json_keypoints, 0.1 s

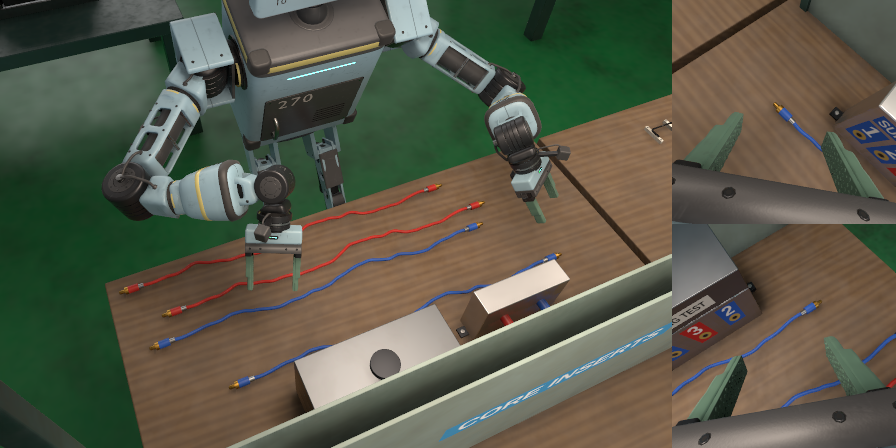R 553 -272 1020, 56 -27 -78, -37 -93 5, 80. L 579 408 985, 52 37 -77, 57 -82 -1, 81. Base. Camera 1114 -410 2015, -53 26 -81, 40 92 3
{"right": {"points": [485.5, -239.6, 1113.6, 571.3, -225.7, 1016.9, 534.0, -318.4, 1022.2]}, "left": {"points": [516.0, 364.2, 1077.5, 607.4, 366.9, 984.8, 549.7, 449.8, 985.4]}, "base": [0.0, 0.0, 0.000]}

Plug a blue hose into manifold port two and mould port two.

{"right": {"points": [507.2, -243.9, 1091.7, 594.5, -243.6, 995.4, 542.4, -328.8, 999.8]}, "left": {"points": [535.6, 364.8, 1062.1, 622.8, 380.6, 968.1, 557.6, 451.0, 968.4]}, "base": [-0.2, 0.1, 0.000]}
